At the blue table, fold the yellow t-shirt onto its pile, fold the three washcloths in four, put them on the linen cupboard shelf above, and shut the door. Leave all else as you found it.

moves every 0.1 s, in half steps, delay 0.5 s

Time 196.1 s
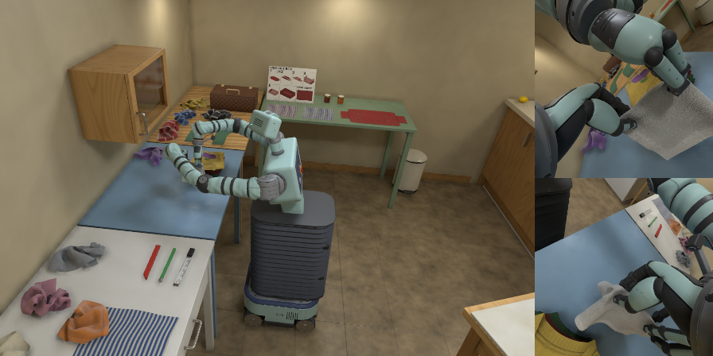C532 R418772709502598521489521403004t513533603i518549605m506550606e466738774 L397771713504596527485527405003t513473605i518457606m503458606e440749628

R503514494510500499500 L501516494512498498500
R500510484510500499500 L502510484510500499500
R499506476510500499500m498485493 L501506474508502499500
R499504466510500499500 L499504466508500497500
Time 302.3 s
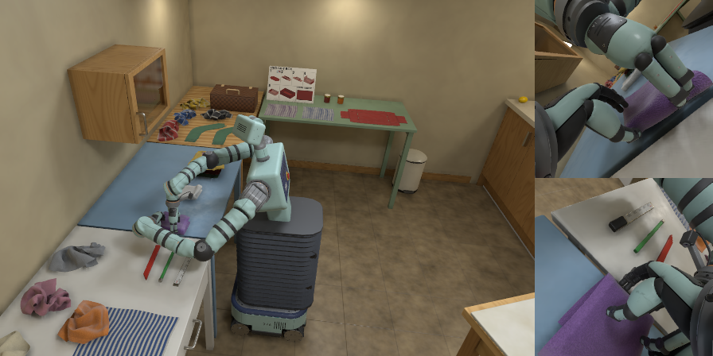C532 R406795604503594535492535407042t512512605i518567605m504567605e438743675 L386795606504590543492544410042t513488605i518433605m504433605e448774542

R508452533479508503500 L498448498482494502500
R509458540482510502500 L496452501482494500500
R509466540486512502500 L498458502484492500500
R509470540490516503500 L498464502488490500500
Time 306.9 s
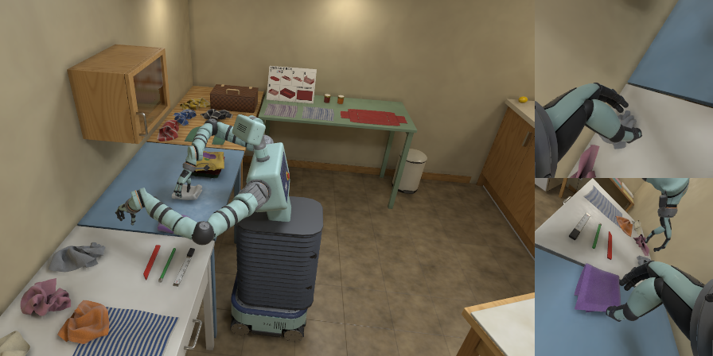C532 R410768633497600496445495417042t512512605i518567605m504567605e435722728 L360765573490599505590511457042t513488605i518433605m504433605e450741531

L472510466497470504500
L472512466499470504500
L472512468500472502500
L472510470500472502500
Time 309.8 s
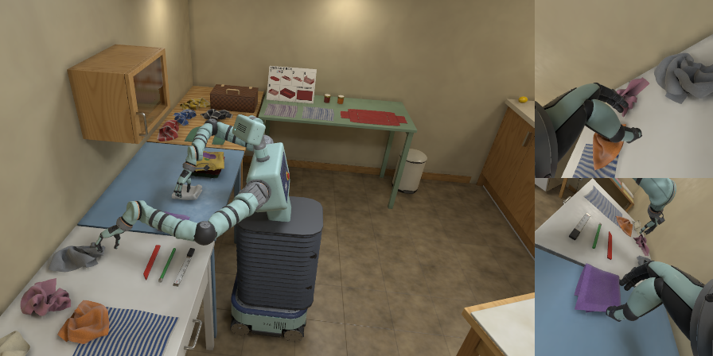C532 R410768633497600496445495417042t512512605i518567605m504567605e435722729 L354769535482598489585521548042t513488605i518433605m504433605e453739528

L553484463494478503500
L554484461494478503500
L554484461494480503500
L554482461494480503500
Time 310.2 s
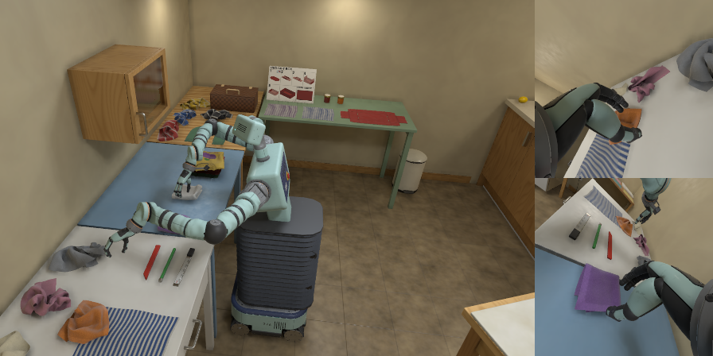C532 R410768633497600496445495417042t512512605i518567605m504567605e435722729 L365766526480597484575525561042t513488605i518433605m504433605e464732523

L554482461494478503500
L554484459494478503500
L552486460494478503500
L552486460494478503500
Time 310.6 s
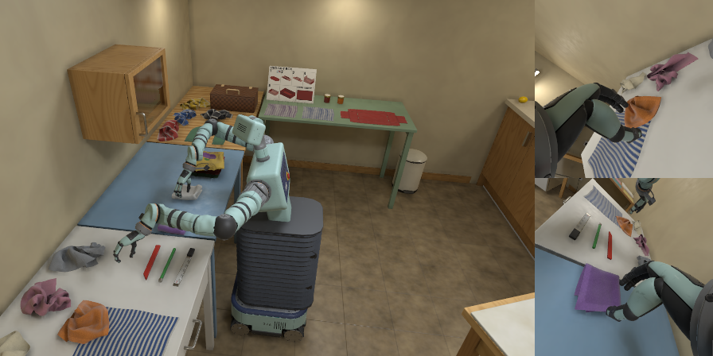C532 R410768633497600496445495417042t512512605i518567605m504567605e435722729 L377764517480595477563531571042t513488605i518433605m504433605e473723522

L552484458492480503500e524480505
L552484458492480503500
L552486460494478503500
L547488462494480501500
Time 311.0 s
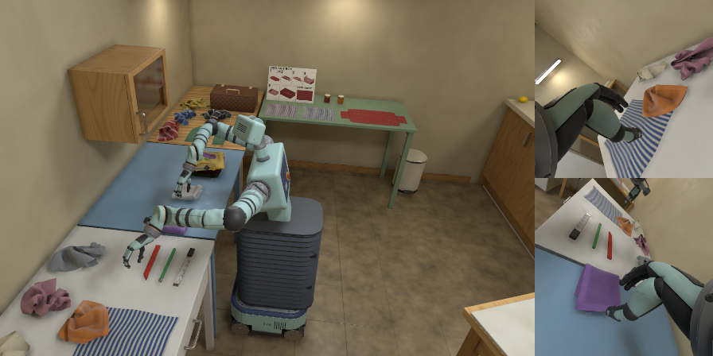C532 R410768633497600496445495417042t512512605i518567605m504567605e435722729 L388761507481593469550536579042t513488605i518433605m504433605e481714523

L541486467494484501500
L534488474496486503500
L527492479498488502500
L520494487498492502500
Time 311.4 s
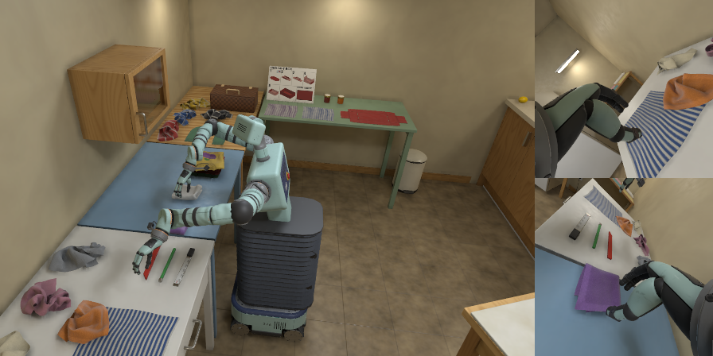C532 R410768633497600496445495417042t512512605i518567605m504567605e435722729 L399758497484591461536542583042t513488605i518433605m504433605e488708524

L513494492
L506494497498498500500
hold
hold
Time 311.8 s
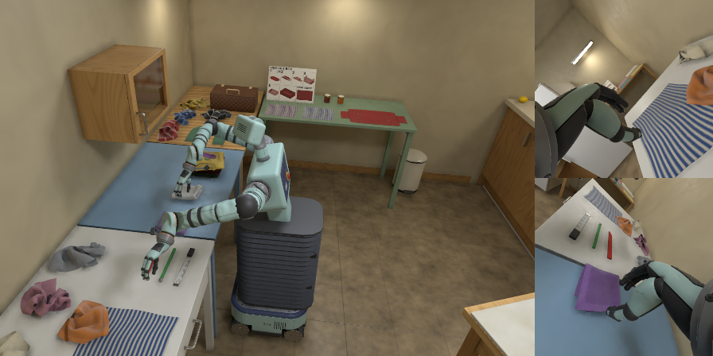C532 R410768633497600496445495417042t512512605i518567605m504567605e435722729 L408756490487589456524546586042t513488605i518433605m504433605e491703527

hold
B495500500
B487500500
B477500500
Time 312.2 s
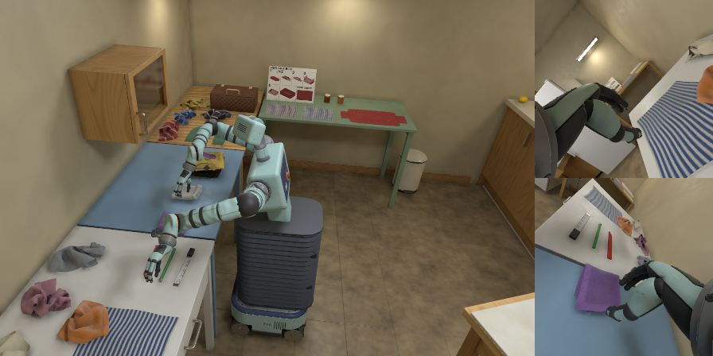C532 R410768633497600496445495417042t512512605i518567605m504567605e435722729 L411756487489588455520547586042t513488605i518433605m504433605e492702527

L512492502 B468500500
B459500500
B451500500
B445500500
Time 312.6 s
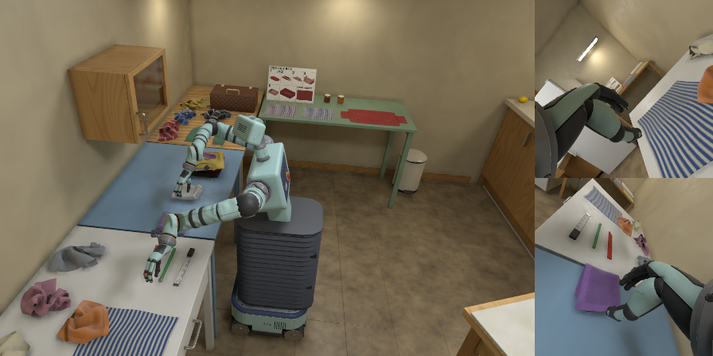C532 R410768633497600496445495417042t512512605i518567605m504567605e436722728 L411756487489588454520547586042t513488605i518433605m504433605e493702527

B441500500
B437500499
B433500499
B432500500
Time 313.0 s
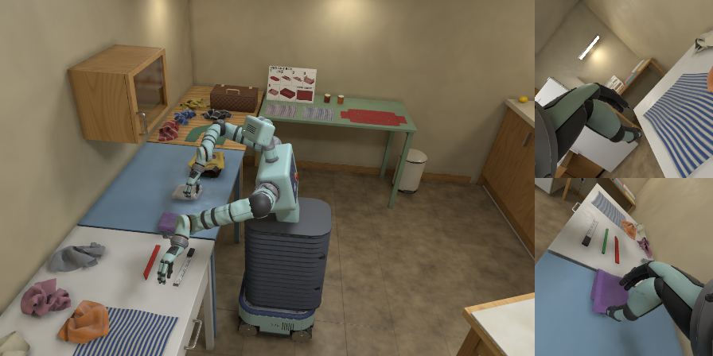C532 R424768632497600496445495417042t512512605i518567605m504567605e449722727 L425756486489588454520547586042t513488605i518433605m504433605e507702526

B433500500
B434500500
B437500500
B441500500
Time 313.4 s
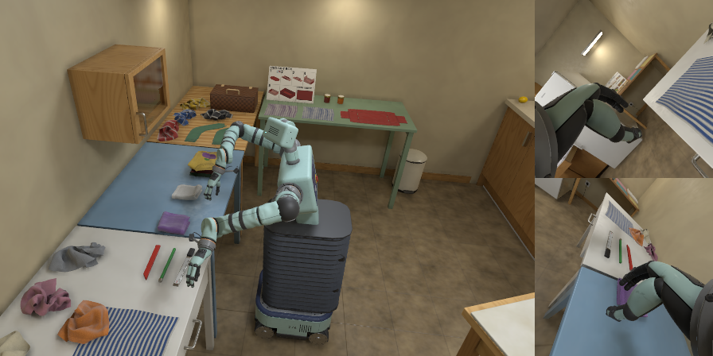C532 R450768629497600496445495417042t512512605i518567605m504567605e475722724 L450756483489588454520547586042t513488605i518433605m504433605e532702523

B446500500
B453500500
B461500500
B469500500
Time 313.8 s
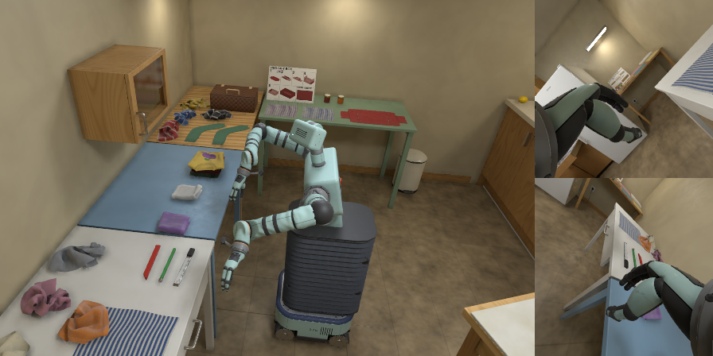C532 R480768626497600496445495417042t512512605i518567605m504567605e505722721 L480756480489588454520547586042t513488605i518433605m504433605e561702520

B478500500
B488500500
hold
hold
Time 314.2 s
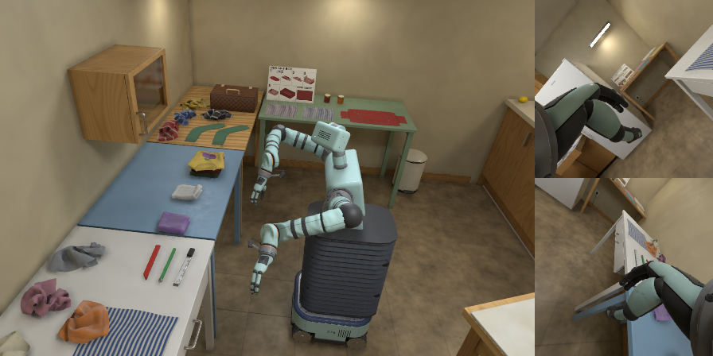C532 R504768624497600496445495417042t512512605i518567605m504567605e528722719 L505756477489588455520547586042t513488605i518433605m504433605e585703517

hold
hold
hold
hold
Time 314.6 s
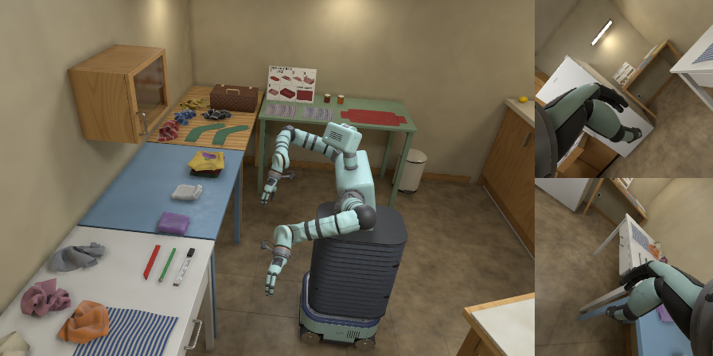C532 R514768623497600496445495417042t512512605i518567605m504567605e539722718 L515756476489588455520547586042t513488605i518433605m504433605e595703516

hold
hold
R499494504
R499490506500502502500 L503496504500502500500
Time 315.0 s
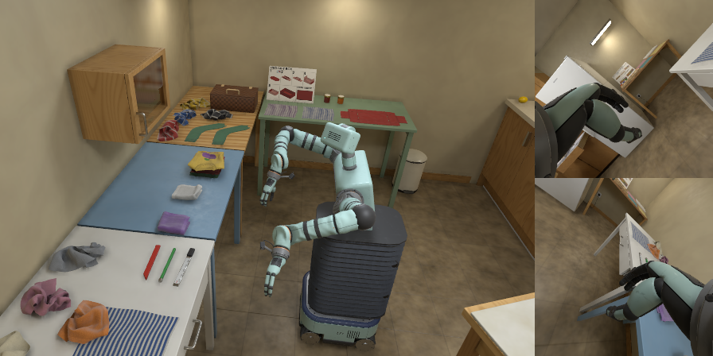C532 R513768623497600496445495417042t512512605i518567605m504567605e539722718 L514756476489588454521547586042t513488605i518433605m504433605e595702516

R497484510498504502500 L503496508500504500500
R492480513498506502500 L500498512502506500500
R486474516498508502500 L500500514502508498500
R483466520497510504500 L498502516502510498500
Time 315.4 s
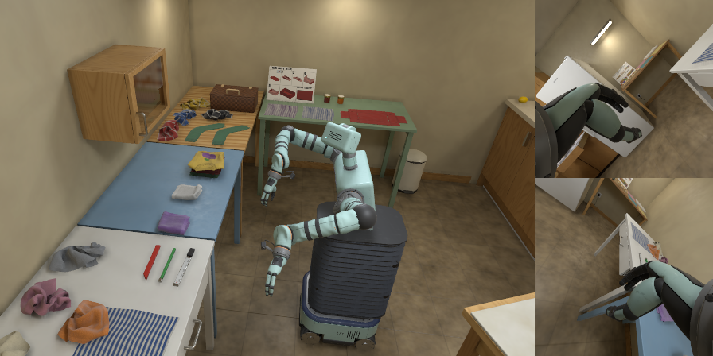C532 R514768623497600496445495417042t512512605i518567605m504567605e539722718 L514756476489588454520547586042t513488605i518433605m504433605e595702516

R481460524497510504500 L497502520502512498500
R476454527497512504500 L499502524502514498500
R473448533495516505500 L496502528502516498500
R471442537495518505500 L496504530504518499500
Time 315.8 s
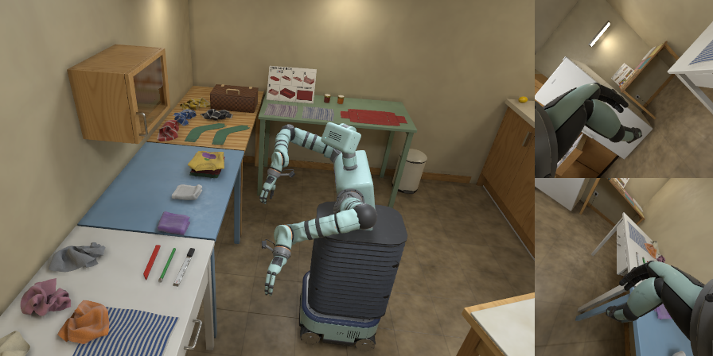C532 R512765624496600495443493418042t512512605i518567605m504567605e539721719 L514756478488589455523546586042t513488605i518433605m504433605e596702516

R471438538495518505500 L496506532504520497500
R473436539495518505500 L496506532504520497500
R474436541495518505500 L494504533504520499500
R476436541495518507500 L494506533504520499500
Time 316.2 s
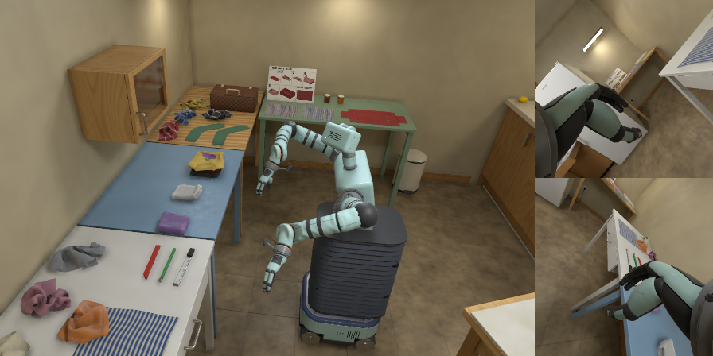C532 R507757629493600493436490423042t512512605i518567605m504567605e542717722 L513758482485590458531544584042t513488605i518433605m504433605e597701517

R480436542495520507500 L494506533504520497500
R483436540495520505500 L496506534504520497500
R485436540495518505500 L496504534504520499500
R489434539495518505500 L496504534504520497500
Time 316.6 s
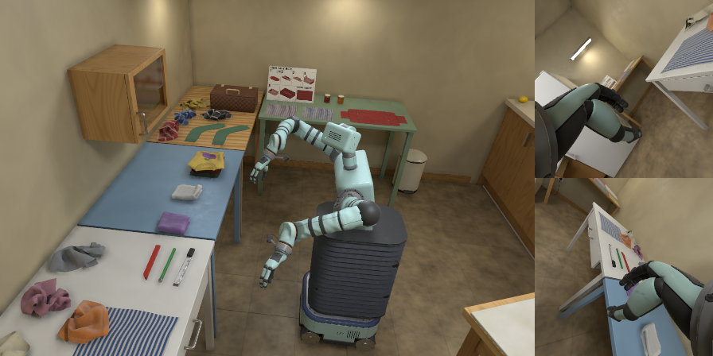C532 R500744637488599491427485433042t512512605i518567605m504567605e546711727 L511760488482591463544541580042t513488605i518433605m504433605e599700518

R494434542495518507500 L494504533504520497500
R496436542495518507500 L494506533506520499500
R498436542497520510500 L495506536506520499500
R500436542499520510500 L495506536504520497500
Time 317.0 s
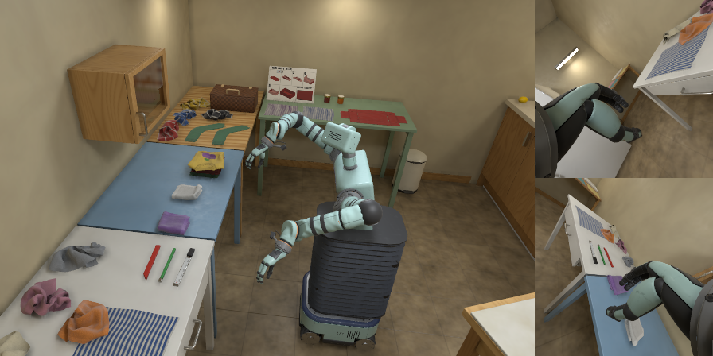C532 R495731646482598489419479445042t512512605i518567605m504567605e550705731 L509762496478593469557538573042t513488605i518433605m504433605e601699518

R502436543499518510500 L495506536503520496500
R502434545498518512500 L493506535502520498500
R504434547498518512500 L493504535502520498500
R504436549499518510500 L495504536503520496500
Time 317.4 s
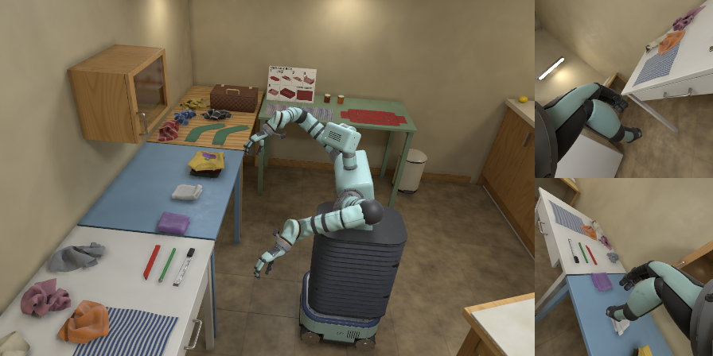C532 R492717654476596488413473458042t512512605i518567605m504567605e555700734 L507764503476594476568534565042t513488605i518433605m504433605e602699518

R504436547499518510500 L495506536503520496500
R504434547498518512500 L495506536500520498500
R504434547498518512500e524478501 L493506535500520498500
R506434545499518510500 L493504537500520498500
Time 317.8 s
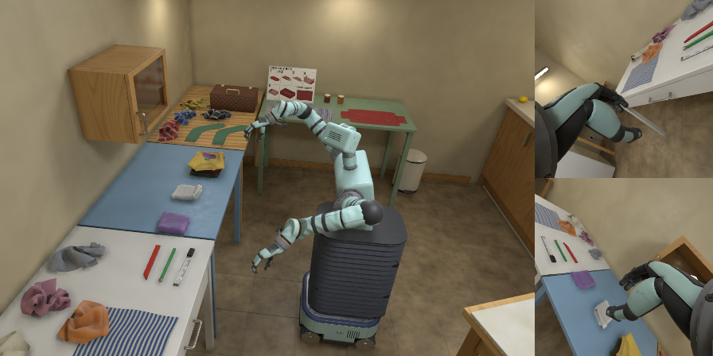C532 R492703664467594491411466471042t512512605i518567605m504567605e561695737 L506766511475595482578531554042t513488605i518433605m504433605e601699518

R508434545499520510500 L495504538500520498500
R508434543498520512500 L495506538502520498500
R507434541498518512500 L495506538502520498500
R507432537498518512500 L495506538500522498500
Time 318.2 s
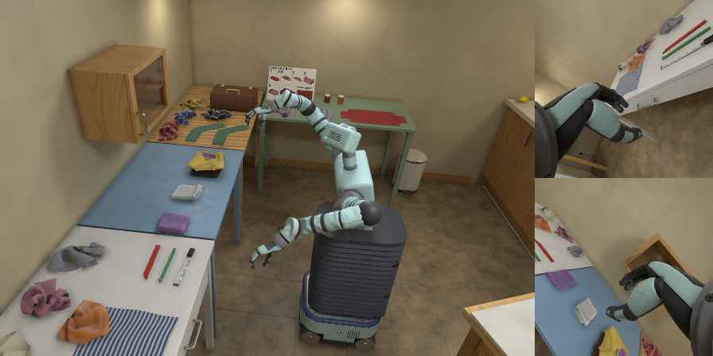C532 R491689674459591495411458484042t512512605i518567605m504567605e566691738 L504768519475596487586528542042t513488605i518433605m504433605e601700518

R509432536500520512500 L493506537501522496500
R514432534502520512500 L493504537503520496500
R516432530502520512500 L495504538502520498500
R520430529502520512500 L495506538500520498500
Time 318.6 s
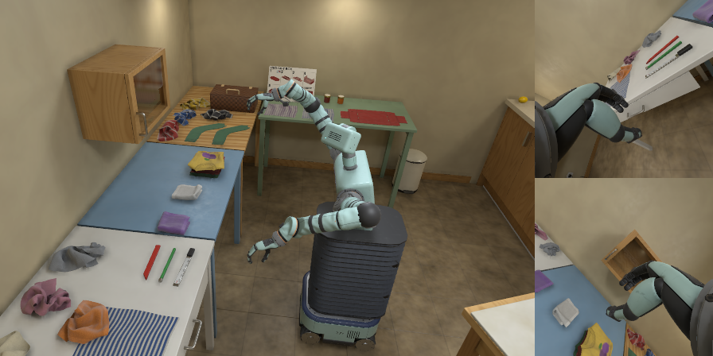C532 R492675684451587500413451497042t512512605i518567605m504567605e570686738 L502770527475596491592527529042t513488605i518433605m504433605e599701517

R523430527504520515500 L495504538500520498500
R523434523504520515500 L495504538500518498500
R523440521502518512500 L496504534502516498500
R522446519503514510500e497488475 L496504530502516498500
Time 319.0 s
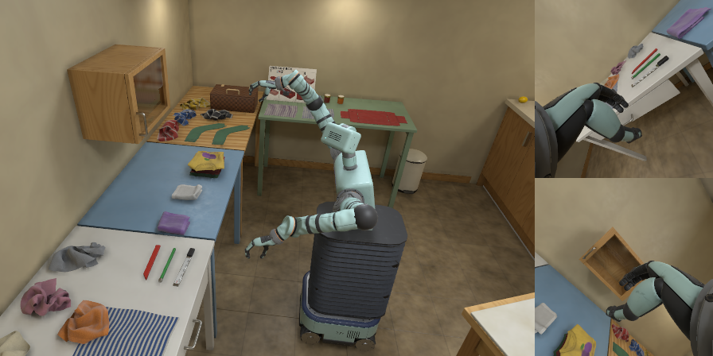C532 R493660692444583507418444510042t512512605i518567605m504567605e573682734 L500772535476597496596524514042t513488605i518433605m504433605e596703516

R518454517503512508500e495492477 L497502526500514498500
R516462514503512506500e495492479 L497500522500512500500
R515468510501510506500e492494483 L500500518500508500500
R513474510501508506500e494498487 L500500514500506500500
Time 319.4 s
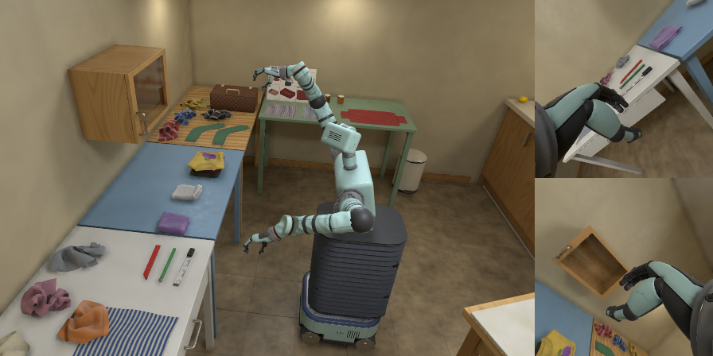C532 R497645698439577518426436520042t512512605i518567605m504567605e575677729 L499774544478597499597522499042t513488605i518433605m504433605e593706514

R509482507 L501498510500504500500
R505490505500502502500 L501498506500504500500
R505494505 L501496504
hold
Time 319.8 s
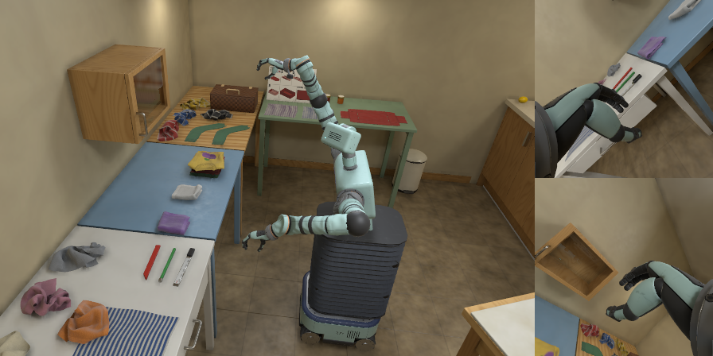C532 R501635701436573525432431526042t512512605i518567605m504567605e575674724 L497775549479598502597521489042t513488605i518433605m504433605e590708513

L504496503
hold
hold
hold
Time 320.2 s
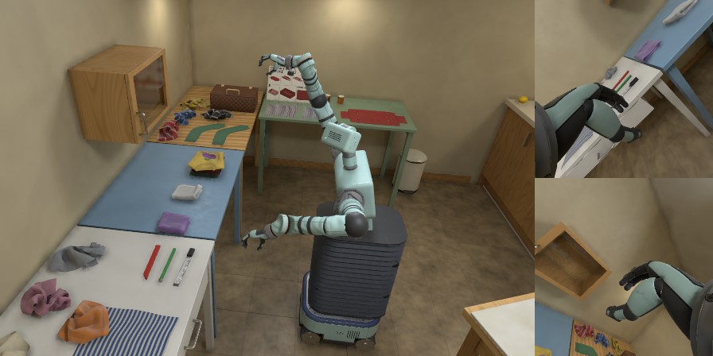C532 R502631702435571528435430528042t512512605i518567605m504567605e575673721 L497776551479598503597521485042t513488605i518433605m504433605e589710513

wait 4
B500500499
B500500495
B500500490
B500500484
B500500479
B500500473
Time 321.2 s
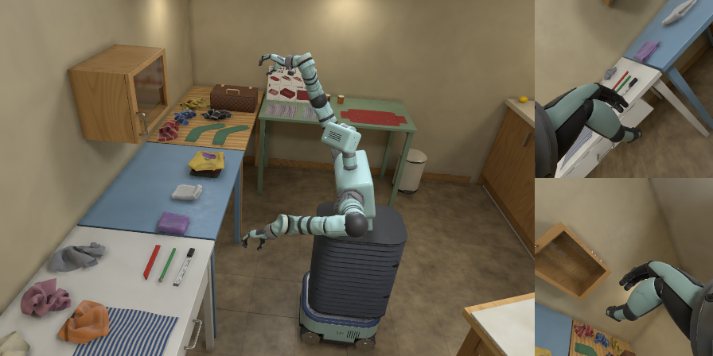C532 R503631702435571528435429529042t512512605i518567605m504567605e575673722 L497776552479598503597521485042t513488605i518433605m504433605e589710513

B500500468
B500500463
B500500458
B500500454
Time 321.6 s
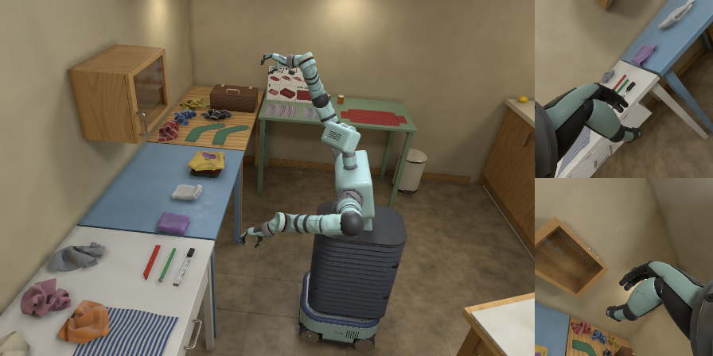C532 R505631707436571530436429531042t512512605i518567605m504567605e578673723 L494776557479598504596521481042t513488605i518433605m504433605e585710514

B500500449
B500500445
B500500441
B500500437
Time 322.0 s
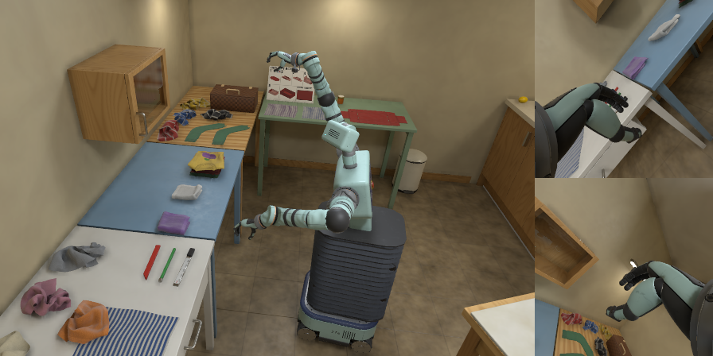C532 R513631720440571537440429537042t512512605i518567605m504567605e586673728 L486776571480598506594521471042t513488605i518433605m504433605e574710519

B500500433
B500500430
B500500427
R506498501 B500500425
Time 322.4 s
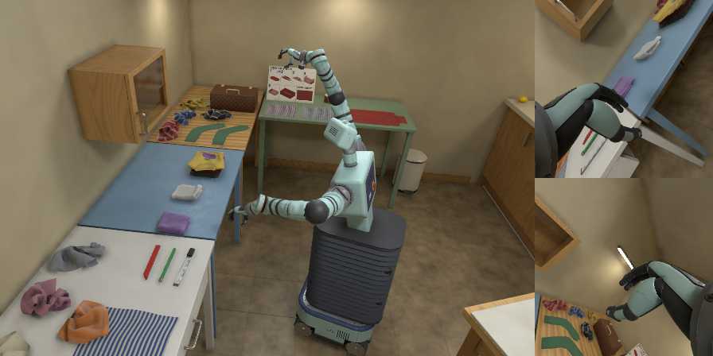C532 R528631738447571546447429547042t512512605i518567605m504567605e601673734 L478776595481598509588521457042t513488605i518433605m504433605e556710529

B500500423
B500500420
B500500418
B500500417
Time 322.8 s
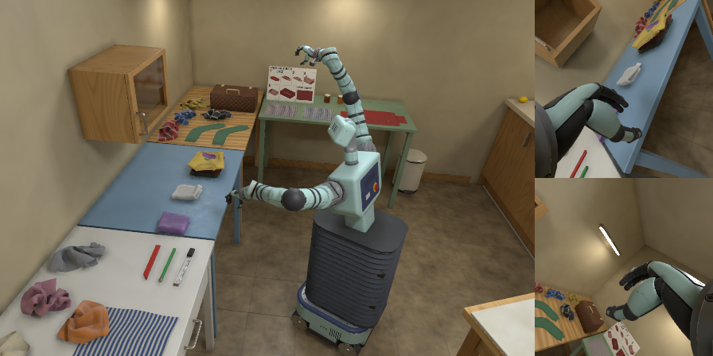C532 R551631757457571556458429557042t512512605i518567605m504567605e621673738 L472776628484598513577521439042t513488605i518433605m504433605e536710547

B500500416
B500500416
B500500416
B500500415
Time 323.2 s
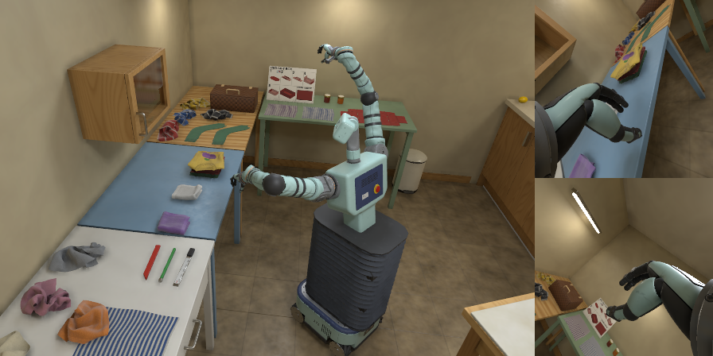C532 R583631773472571565472429565042t512512605i518567605m504567605e646673737 L475776667487598516560521423042t513488605i518433605m504433605e517710572

B500500415
B500500417
B500500418
B500500420
